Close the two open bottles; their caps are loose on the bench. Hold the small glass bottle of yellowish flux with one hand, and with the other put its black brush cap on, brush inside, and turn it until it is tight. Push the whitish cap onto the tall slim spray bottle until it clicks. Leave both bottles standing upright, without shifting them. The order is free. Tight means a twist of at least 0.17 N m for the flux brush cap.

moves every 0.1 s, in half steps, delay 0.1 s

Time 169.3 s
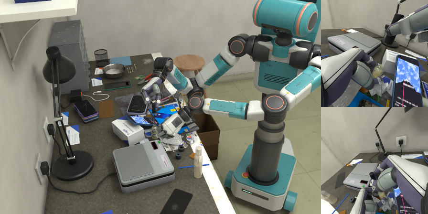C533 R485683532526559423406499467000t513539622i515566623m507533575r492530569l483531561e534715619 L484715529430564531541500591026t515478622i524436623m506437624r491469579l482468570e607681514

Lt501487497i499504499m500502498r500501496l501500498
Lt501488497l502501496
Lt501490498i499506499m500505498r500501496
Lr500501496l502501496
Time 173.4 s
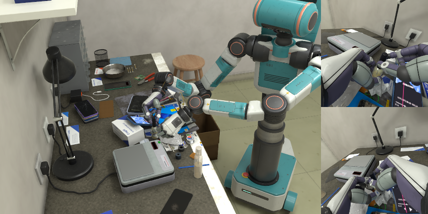C533 R484702533525560424405499467000t515538622i516567623m507533574r492529567l482531560e545722623 L484715529430564531541500591023t515476622i524437623m507437623r492471567l484469559e606681514

Rt500496500i500503500
Rt500490500i500507500m500501503r500500503l500500502
Rt500487500i499507500m500500506r499501505 L503498501
Ri499504500m500501505r499502505l500500506
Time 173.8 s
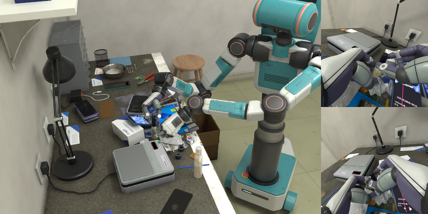C533 R484703533525560424405499468003t515534622i516571623m507533575r492529568l482531560e545722623 L484715530430564531541500591023t515476622i524437623m507437623r492471567l484469559e606681515

R501498497i499500500r499501507l500502507
Ri500498500m499501503l500502505
R500498500t500498500m499501503r500500502l500501503
R497490504t500495500i500503500m500501503r500501501l500500502
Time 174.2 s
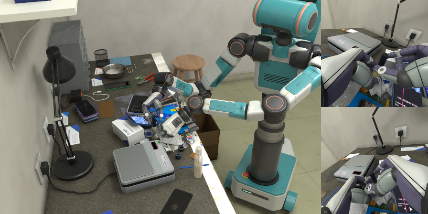C533 R484703532526560424406499467015t515524622i515574623m507534580r491531576l482532567e545722623 L484715529430564531541500591023t515476622i524437623m507437623r492471567l484469559e606681514

R495480507i500503500m500501503l500500502
R495470512m500501503r500500501
R496466514m500501503l500500502
R498462513m500501503
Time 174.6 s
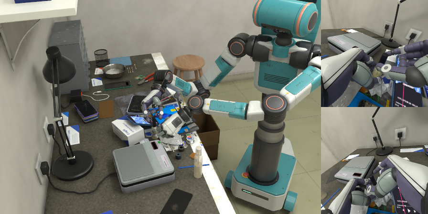C533 R483699534526560424406499467021t515520622i515576623m507535584r491532578l482532569e543721623 L484715529430564531541500591023t515476622i524437623m507437623r492471567l484469559e606681514

R501464511
R501478506
hold
hold
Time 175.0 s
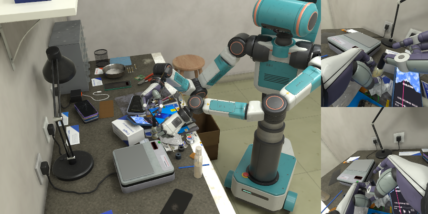C533 R483692536525560424406499467022t515520622i515576623m507536587r491531579l482532570e539718624 L484715529430564531541500591023t515476622i524437623m507437623r492471567l484469559e606681514

R501498502
hold
R501500502
Rt500499501i500501500
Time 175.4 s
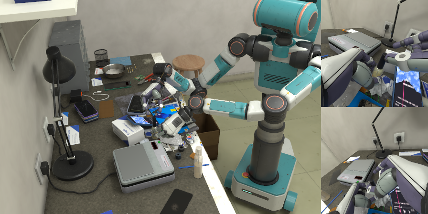C533 R483692536526560424406499467022t515520622i515576623m507536587r491531579l482532570e539718624 L484715529430564531541500591023t515476622i524437623m507437623r492471567l484469559e607681514

Rt500493502i501508500m499506511
R500498500t500483502i504518499m498524528
Rt500476500i507523497m499552534
Rt501478498i506519496m501559522
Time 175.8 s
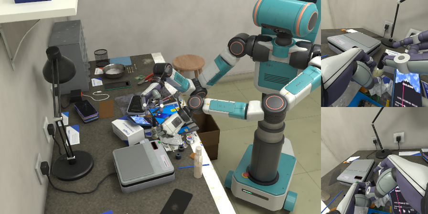C533 R483692536526560424405499467038t514512624i517585623m505544601r491531579l482532570e539718624 L484715529430564531541500591023t515476623i524437623m507437623r492471567l484469559e606681515

Ri505510497m502541507 L502500499
Ri502504499m501521500
hold
R500500500
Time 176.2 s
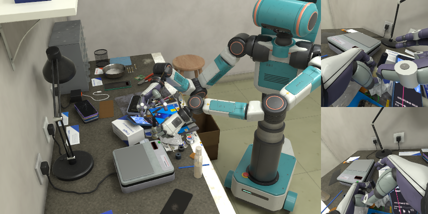C533 R483692536526560424406499467093t515491622i524603619m506601623r491531579l482532570e539718624 L484715529430564531541500591023t515476623i524437623m507437623r492471567l484469559e606681514

R499500498505494504500t500504500i500497501m500495500
R500498496511484512500t500507500i500494502m500491500
R501496493514478517500t500510500i500491503m500489500
R501496493517476518500t500511500i500490503m500490500
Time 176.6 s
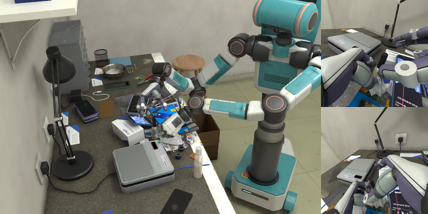C533 R483692535527564428408497462091t515494622i524601620m506600623r491531579l482532570e537716625 L484715529430564531541500591023t515476623i524437623m507437623r492471567l484469559e607681514

R500496496517476518500t500511500i500490502m500490500
R500494496515476519500t499511500i500490501m500489500 L501498502
R501498493517476518500t499510500i500490501m500489500
R502498492517476518500t500507500i500489500m500489500
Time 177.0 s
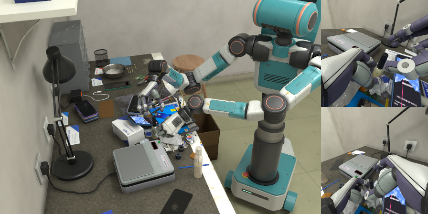C533 R483692535529576443417490445064t515508622i523588623m506586623r491531579l482532570e530709627 L484715530430564531541500591023t515476623i524437623m507437623r492471567l484469559e606681515

R502496492517476518500t500505500i500489500m500494500
R502496492517476518500t500505500m500494500
R502498492517478518500t500506500i500498500m500495500
R502498495515478519500t500507500i500497500
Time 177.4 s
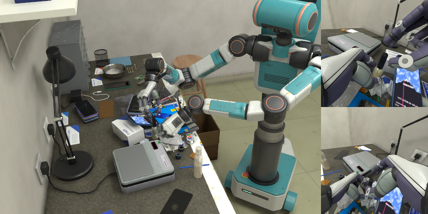C533 R483692533527587459431488429044t515516622i523575623m506576623r491531579l482532570e523702627 L484715529430564531541500591023t515476623i524437623m507438623r492471567l484469559e607681514

R502496495515476519500t500500499i500495500m500497499r500500499
R502498495517476518500t500497500i500498500m500500499
R502498495517476518500t500499500
R503498494515476519500
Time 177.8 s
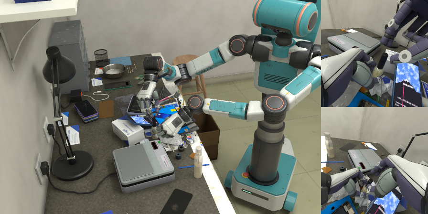C533 R483692532520595475447489416037t515519622i523571623m506571623r491531578l482532570e518695625 L484715529430564531541500591023t515476623i524437623m507437623r492471567l484469559e607681514

R503498494515476519500t500506499i500498499m500498500r500500499
R503498494517478518500t500502500i500501500m500500501
R503498494517478518500t500502500i501500500m500501500
R504498495517476518500t500505499i500498500m500499499r500499498l501500499
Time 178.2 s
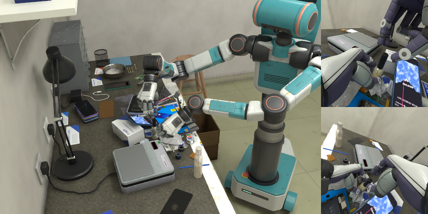C533 R483693531509599490464494407034t515522622i523571623m506571623r491531578l482532570e514689623 L484715529430564531541500591023t515476623i524437623m507437623r492471567l484469559e606681514

R504498495510462515500t500501500i500501500m501500500r500500499l500500501
R501500497504438507500i500501500r500500501 L500500500
R500498500501422502500m500501501r500500501e492492461 L498500501
R499498503500418500500
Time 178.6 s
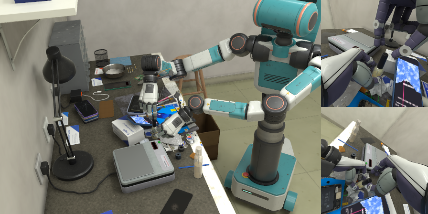C533 R483693531500600500496500400033t515524622i524572623m507572623r491531578l482532570e511685618 L484715529430564531541500591023t515476623i524437623m507437623r492471567l484469559e607681515

R500500500500416500500r500500499 Lt502489497i500504499
R502498499500414500500e487468439
R502498499500414500500e484448447
R502498499500416500500e485436451
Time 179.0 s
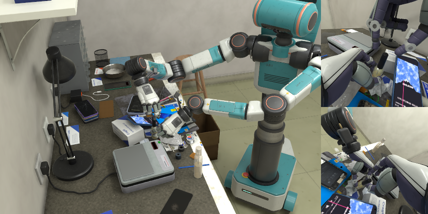C533 R483692531500600500557500418034t515523622i524572623m506572623r491531578l481532571e509680606 L484715529430564531541500591023t516476622i524437623m507437623r492471567l484469559e606681515

R500498500498426501500e488440454
R500498500499438503500e493452458
R500498500501448502500e496454463
R500504500500456500500e497452474
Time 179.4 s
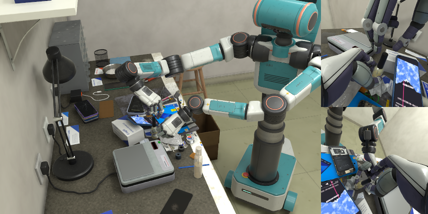C533 R483692530500600500592500461034t515523622i524572623m506572623r491531578l481532571e506668596 L484715529430564531541500591023t516476622i524437623m507437623r492471567l484469559e606681515

R500520500500474500500e498468492
R501534502e498494505
R501536502e499508507
R501528502 L501498502
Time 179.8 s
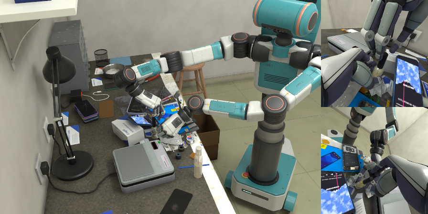C533 R483697530500600500598500481034t515523622i524572623m506572623r491531578l481532571e506661593 L484715529430564531541500591023t516476622i524437623m507437623r492471567l484469559e606681515

R500516500
R502504499
R502498499
L502498499
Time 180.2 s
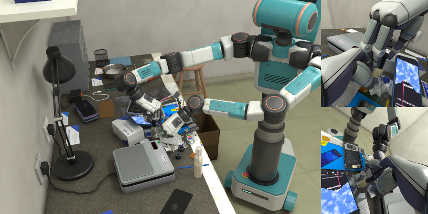C533 R483700531500600500598500481034t515523622i524572623m506572623r491531578l481532571e506663594 L484715529430564531541500591023t516476622i524437623m507437623r492471567l484469559e606681515

R500498500t500502500i500498500m500497500
Rt500505500i500495500m500494500
Rm500494500
Rt500504500i500495500m500494500 L499498503
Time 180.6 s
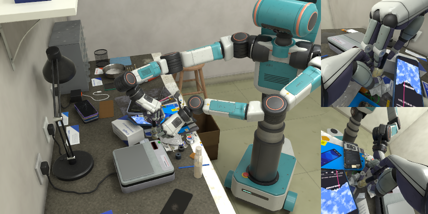C533 R483700530500600500598500481030t515525622i524570623m506569623r491531578l481532571e506663594 L484715529430564531541500591023t516476622i524437623m507437623r492471567l484469559e607681514

Rt500504500i500495500m500494500
Ri500495500m500494500 Lt500490497m499503499
Rt500504500i500495499m500494499
R501498502t500504500i500495499m500494500
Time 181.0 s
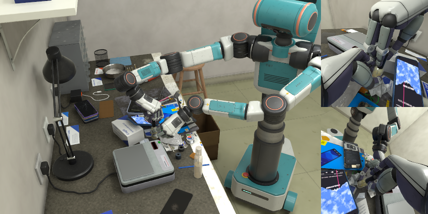C533 R483700530500600500598500481018t515530622i524563623m506561623r491531578l481532571e506663594 L484715529430564531541500591023t516476622i524437623m507437623r492471567l484469559e606681515

Rt500504500m500495500 L501500502
R499500503t500504500i500499500m500495500 L501500502
Rt500499500i500502501m500499500
Rt500504498i499502500m500497498r500500499l501501499
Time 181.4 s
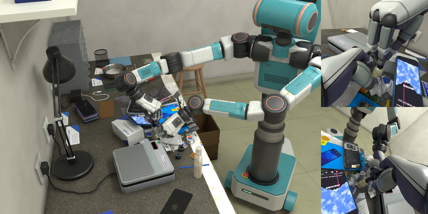C533 R483700531500600500598500481010t515533622i524559622m506556624r491531578l481532571e506663594 L484715529430564531541500591023t515476622i524437623m506437623r492471567l484469559e607681515

Rt501509496i499499499m500495497r500499496l501500497
Rt501507498i499499500m500496498l502499496
R500498500500510500500t500505499r500499496l502499496
R500498500500548500500t500505499r500499496l501499496
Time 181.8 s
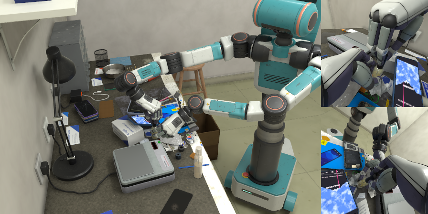C533 R483700531500600500598500481009t516534621i523561622m507555623r491531576l482532568e506663594 L484715530430564531541500591023t515476622i524437623m506437623r492471567l484469559e607681515

R498500501500586500500t500507498i500498500m499495498r500499496l501499496
R497498504498602501500t500508498r500499496l501500496e495502615 L500498500
R501498506498604501500t501509497i500497499m499494497r500499496l501500497 L499498503
R504500503497604499500t501510497i499496499r500499496l501500497 L500500500
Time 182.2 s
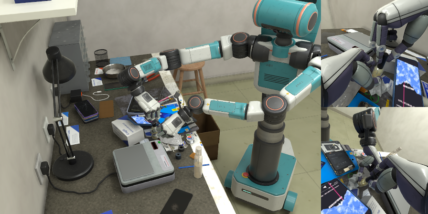C533 R482700531499600501574501433009t515535622i523560622m506556623r492530571l483530562e505664611 L484715530430564531541500591023t515476622i524437623m506437623r492471567l484469559e607681515

R503500498497602499500t501510496m500493497r500499496l501500497 L503500496
R503498498497594499500i499495499r500499496
R503498498497588499500r500500496l500501498
R503500501499584498500
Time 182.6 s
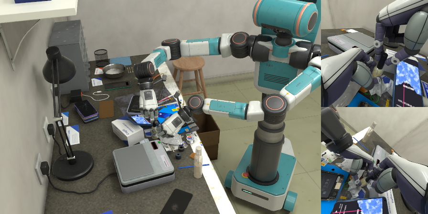C533 R483701531500600501508501400008t515535621i523560622m506555623r492528567l484530558e507660630 L484715529430564531541500591023t515476622i524437623m506437623r492471567l484469559e607681515

R503500501500582500500r500500497 Lt502490498i499505499m500504499
R504500500500584500500
R504500500500590500500e494506476 L500498500
R503500501500598500500
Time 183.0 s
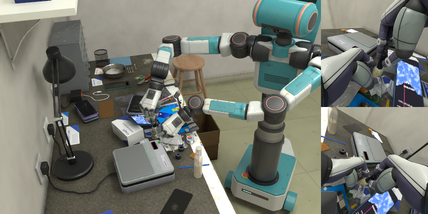C533 R483701531500600501447500415008t515535621i523559622m506555623r492528565l483531557e508658633 L484715529430564531541500591023t515476622i524437623m506437623r492471567l484469559e607681514

R500500500500602500500
R500500500500604500500
R502500499500604500500
R502500499502598499500t500508497i500497499m500495498e499524402 L501500502
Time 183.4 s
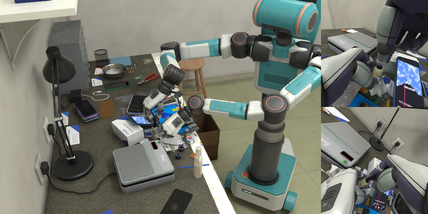C533 R483701531500600499403500475008t515535621i523559622m506555623r492528565l483531557e505663620 L484715529430564531541500591023t515476622i524437623m506437623r492471567l484469559e607681515

R504498500503562501500t500503499i500499500m500499499
Rt500499500i500501500m500501500r500500501
Rr500500501
Rt500499500i500501500r500500499
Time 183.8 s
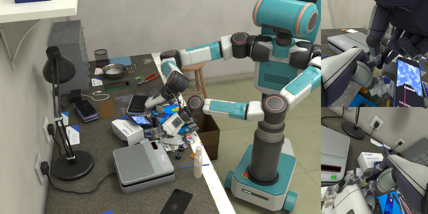C533 R483701531499600500402499522010t515534622i523560622m506556623r492528565l483531557e505667607 L484715529430564531541500591023t516475622i524437623m506437623r492471567l484469559e607681514

R502500499m500501500r500500499 L500498500
Rt501497500i500503501m500503500
Rt500494500i500506500m500510499r500500503l500500503 L502500499
Rt500491500i500509500m500517499r499501506l500500504 L502500499
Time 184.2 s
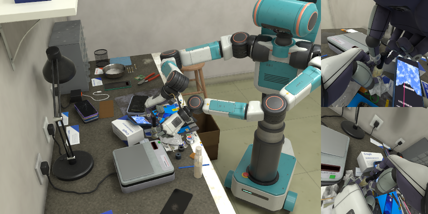C533 R483701531499600500402499522013t515532622i523562623m506557623r492528565l483531557e505667607 L484715530430564531541500591023t516475622i524437623m506437623r492471567l484469559e606681515

R502498499i500507500l499500509
Rt500497500m500505500r499503506l500500505
Rr500502505l500500506
R499500503500494500500r500501503l500500505 L501498502
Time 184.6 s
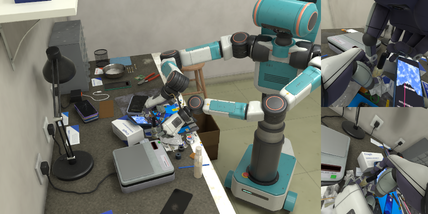C533 R484701531499600500402499522033t515524622i523570623m506573622r491530572l482531564e505667607 L484715529430564531541500591023t516476622i524437623m506437623r492471567l484469559e607681515

R498500501499460498500r500501503
R498500501499422498500r500500502l500501502
R499498503500404500500r500500502l500501502
R501498502500402500500
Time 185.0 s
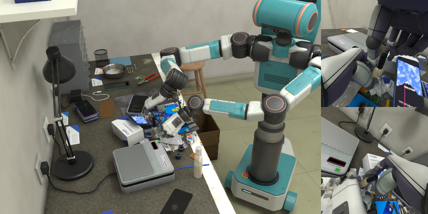C533 R483701531500600500400500492032t515524622i523571623m506572622r491531577l482531568e505665615 L484715529430564531541500591023t516476622i524437623m506437623r492471567l484469559e607681515

R501498502498402501500l500501502
R501496502498402501500
R499496503498406501500 L500498500
R497498499499412498500 L499500498
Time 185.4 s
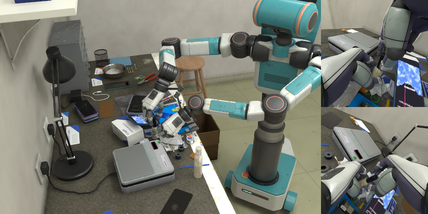C533 R484701531500600501433500426032t515524622i523571623m506572622r491531578l482532570e507659631 L484715529430564531541500591023t516476622i524437623m506437623r492471567l484469559e607681515

R497498502499414498500 L498498501
R498498501497414499500 Le497494499
R500498500498412501500e492508470
R500498500500408500500
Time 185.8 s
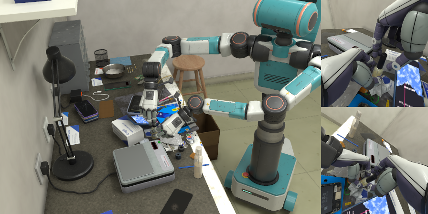C533 R483701531500600500493500400032t515524622i523571623m506572622r491531578l482532570e507659632 L484715529430564531541500591023t516476622i524437623m506437623r492471567l484469559e606681515

R502498499500404500500
R503500498500400500500
R502498499500400500500 Lt500491499i499506499m500504498
R502500499501402502500
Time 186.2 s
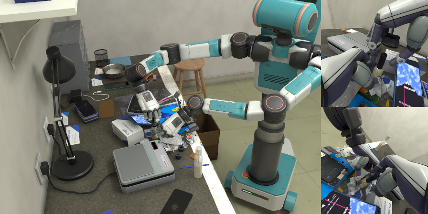C533 R483701531500600500561500421032t515524622i523571623m506572622r491531578l482532570e505663617 L484715529430564531541500591023t516476622i524437623m506437623r492471567l484469559e606681514

R503498501501420502500
R501498502501460502500
R501498502501490502500
R500498504
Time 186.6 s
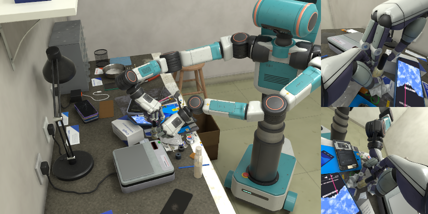C533 R483701530500600499593499464032t515524622i523571623m506572622r491531578l482532570e505664599 L484715529430564531541500591023t515476623i524438623m506438623r492471567l484469559e606681514

Rt500502500i500496500m500498500
Rt500504500i500494500m500496500 Lt502489497
R501500497i500494500 L501500497
Rt500504500i500494499m500496500
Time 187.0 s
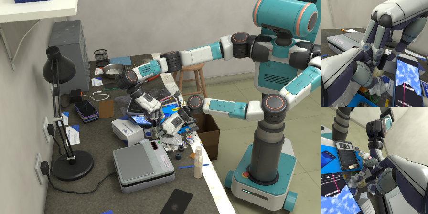C533 R483701531500600500593500464028t515526622i523568623m506570622r491531578l482532570e505664600 L484715530430564531541500591023t515476623i524438623m506438623r492471567l484469559e606681514

Rt500503500i500494499m500496500
Rt500503500i500495499m500496500
Rt500504501i500498500m500496501
Rt500504500i500499500m500496500
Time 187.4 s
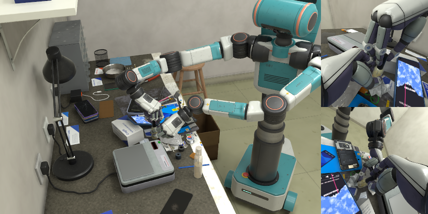C533 R483701530500600500594500465018t515530622i523560622m506565622r491531578l482532570e505664599 L484715529430564531541500591023t516476623i524438623m506438623r492471567l484469559e606681514

Rt500505500m500495500
R499500503t500505500i500497499m500495500 L499500503500500500500
R498498505t500500499i501500500m500495500 L500498504
Rt500499499i500502500m500495500
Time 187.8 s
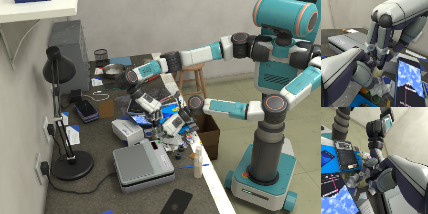C533 R483701530500600500594500465011t515533622i524560622m506559623r491531578l482532570e505664599 L484715529430564531540500592023t515476623i524438623m506438623r492471567l484469559e607681514

R500500500i500504501m500495500
Rt500507498i499501500m500499499r500500499 L500500500
Rt501511498i499498500m500499499r500499496l501499497
Rt501509498i499498499
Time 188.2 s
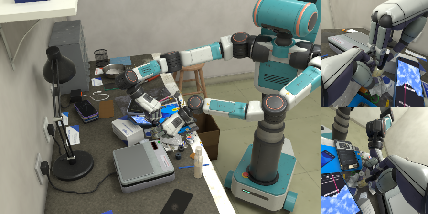C533 R483701531500600500593500464012t515532622i524563623m507556623r491531578l482532570e505664599 L484715529430564531540500591023t516476623i524438623m506438623r492471567l484469559e606681514

Rt500505499i500499500m499497498r500499496l502499496
Rt500505498i500498499m499495497r500499496l502499496
Rt500507498i500497499r500499496
Rr500499496l501500497
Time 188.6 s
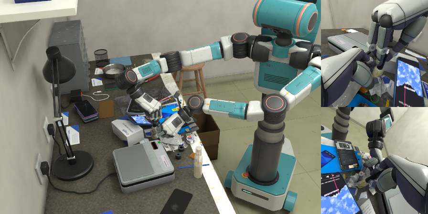C533 R483701531500600500593500464009t515535622i523561623m506557623r492530574l483531565e505664599 L484715529430564531540500591023t515476623i524438623m506438623r492471567l484469559e606681514

Rr500499496l501500497
R502498499500518500500r500499496l501500497 Lt501486496i498507498m500504498r500500497
R501500502500558500500r500499496l501500497e496500566 Lt501485496m500505498l500500499
R498500505500588500500t501507498r500499496
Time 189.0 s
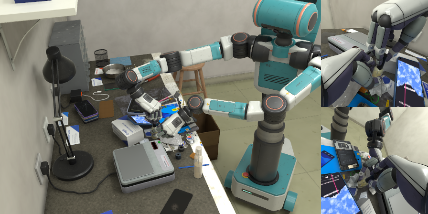C533 R483701531500600500591500459008t515535622i524561622m506556622r492529570l483530561e505664601 L484715529430564531540500591023t515476622i524437623m507438623r492471567l484469559e606681514

R500500504499598498500t502508497m500495498r500500496l500500498 Li499508498r500500497
R502498503497600499500t502510497i499497500
R501500502498598501500t502511496i499496499m500494497r500500497l500501499
R503500501500594500500
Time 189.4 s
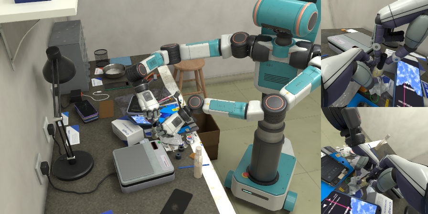C533 R483701532500600501543501410008t515536622i524561622m506557622r492528566l483530558e506662623 L484715530430564531541500591023t515475622i524437623m507437623r492471565l483469557e606681515

R503500498497588499500i499495499r500501498
R503500498497584499500r500501498l501500500
R503500501500582500500
R503500501500582500500e499496498
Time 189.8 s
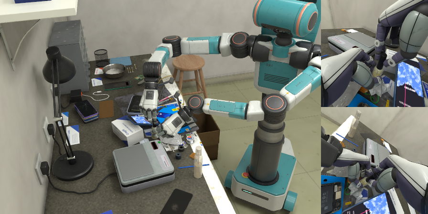C533 R483701531500600500476500403008t515536621i523561623m506557622r492529565l483531557e508658634 L484715529430564531540500591023t515475622i524437623m507438623r492471565l483469557e606681515

R501500502500588500500
R500500500500594500500
R502500499500598500500
R502500499500600500500e489528422
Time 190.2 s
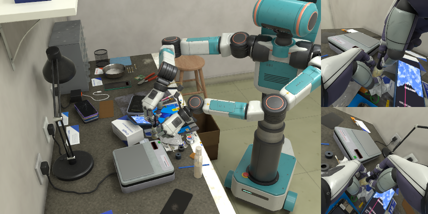C533 R483701531500600500421500438008t515536622i523561623m506556622r492529564l483531557e507659630 L484715529430564531540500592023t515475622i524437623m507438623r492471565l483469557e606681515

R501500497500600500500
R501500497500600500500
R502498499502578499500t501505498i500498499m500497499
R502498499503538501500t500501500i500501500m500501500r500499500
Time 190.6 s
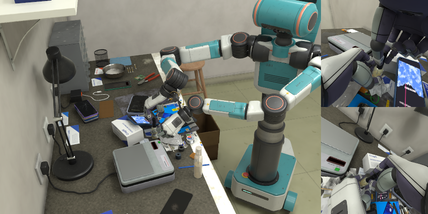C533 R483701531500600499400500509008t515536622i523561622m506556622r492529564l483531557e505666611 L484715529430564531540500592023t515475622i524437623m507437623r492471565l483469557e606681514

Rt500499500r500500501
Ri500501500r500501500
R503500501i500501500m500501499r500500499
Rt501499500i500502500m500501500r500500499
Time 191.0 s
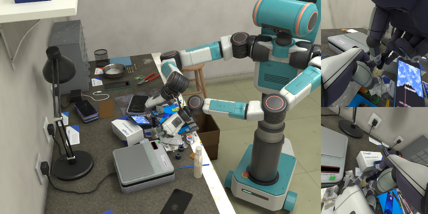C533 R483701531499600500403499526011t514534622i523562623m506558622r493529565l483531557e505667606 L484715529430564531540500591023t515475622i524437623m507437623r492471565l483469557e606681515

Rt501495500i500505500m500505500r499500500l500500501
R500498500t500492500i500509500m500512500r499500504l500499505
Rt500491500m500515500r499502509l499500508 L501498502
Rt500494500i500504500m500508500l500500506
